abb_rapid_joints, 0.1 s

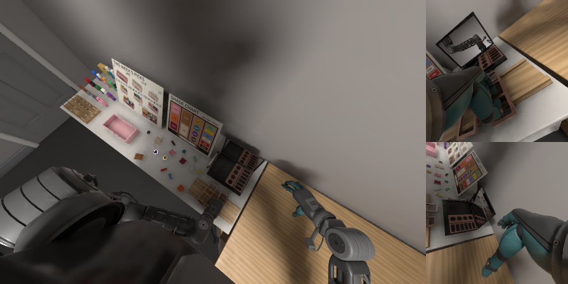R joints -17 43 -1 132 53 -68 -17, 379 -233 264, 0 1 -100, 70 71 1, 96, tips 15 -12 123, 21 106 124, 4 106 125, -13 107 122. L joints -16 17 -68 97 133 68 -95, 172 -15 11, 0 -1 -100, -100 -2 0, 4, tips 17 -33 106, 18 -61 108, 6 -44 74, -10 -41 66. Torso joints 718. Base. Head 35 69. Camera 206 32 897, 30 21 -93, 57 -82 0
T_ROB_R: MoveAbsJ [-16.5,42.6,-1.3,131.7,52.6,-68.3,-17.3], vmax, fine, tool0;
T_ROB_R: g_MoveTo 96.0;
T_ROB_R: Set_thumb [15.0,-12.1,123.1];
T_ROB_R: Set_index [21.1,105.7,124.2];
T_ROB_R: Set_middle [4.0,106.4,125.3];
T_ROB_R: Set_ring [-12.5,106.7,121.6];
T_ROB_L: MoveAbsJ [-15.6,17.2,-68.5,97.1,133.0,67.7,-94.9], vmax, fine, tool0;
T_ROB_L: g_MoveTo 4.4;
T_ROB_L: Set_thumb [17.2,-33.0,106.2];
T_ROB_L: Set_index [17.9,-61.2,108.2];
T_ROB_L: Set_middle [6.3,-43.6,73.9];
T_ROB_L: Set_ring [-10.3,-40.6,66.1];
Set_torso [718.5];
Set_base [0.0,0.0,0.0];
Set_head [34.9,68.8];

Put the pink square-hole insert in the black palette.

T_ROB_R: Set_thumb [14.9,-12.0,123.1];
T_ROB_R: Set_index [21.1,105.6,124.2];
T_ROB_R: Set_ring [-12.6,106.7,121.6];
T_ROB_L: MoveAbsJ [-15.6,17.1,-68.5,96.8,133.0,67.5,-94.7], vmax, fine, tool0;
T_ROB_L: g_MoveTo 4.3;
T_ROB_L: Set_index [17.7,-61.5,108.1];
T_ROB_L: Set_middle [6.1,-43.9,73.8];
T_ROB_L: Set_ring [-10.3,-40.6,66.2];
Set_base [0.0,-0.1,0.0];
